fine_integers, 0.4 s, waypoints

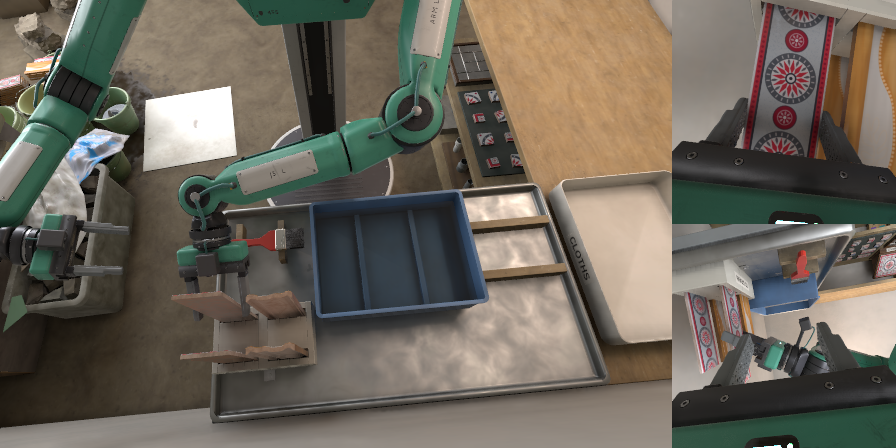R 565 -403 949, -1 91 -42, -100 -1 0, 70. L 693 -202 938, 85 1 -52, -2 100 0, 75. Base. Camera 815 12 1570, -40 0 -92, 7 100 -3
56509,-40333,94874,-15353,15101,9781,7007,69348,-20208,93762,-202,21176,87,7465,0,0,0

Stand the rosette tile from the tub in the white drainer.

56502,-40319,94893,-15353,15100,9781,7008,69323,-20178,93376,-206,21168,95,6458,-1,-14,-3
